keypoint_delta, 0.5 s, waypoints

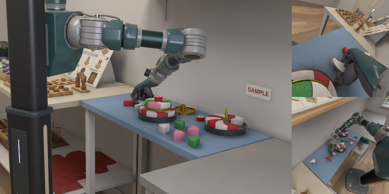R -4 488 1781, -3 100 -4, -78 0 62, 24, tips 16 20 106, 17 74 108, 7 43 74, -10 40 66, -21 39 60. Base. Camera 1307, 1 24 97, 100 -3 0

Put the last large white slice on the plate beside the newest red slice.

R500510500492499505507499493t501506500i501491500m500500500r500500500l500500500 B500500500
